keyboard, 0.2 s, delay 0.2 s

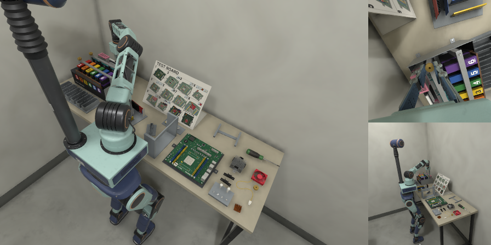R -337 822 1219, 0 100 0, -66 0 -75, 25. Base. Camera 1009, 8 73 68, 99 -11 0

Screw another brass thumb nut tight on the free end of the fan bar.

> z10
